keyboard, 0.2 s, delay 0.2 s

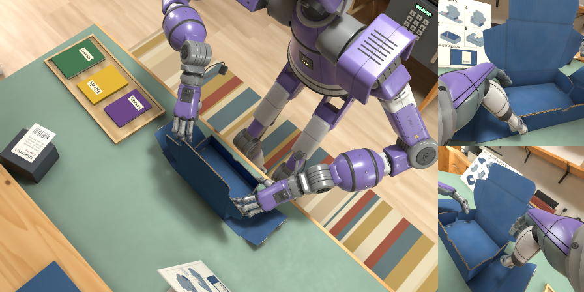R 14 1272 777, 7 97 -22, -29 -19 -94, 51, tips 15 13 124, 21 80 125, 4 80 125, -13 81 122. L 184 1373 632, -59 71 39, 65 13 75, 93, tips 16 12 123, 21 -94 126, 8 -97 125, -15 -98 120. Base. Camera 2167, 6 87 50, 100 -7 0

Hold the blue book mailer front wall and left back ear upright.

R> d19 f31 s16 i4 q1 j1 L> x4
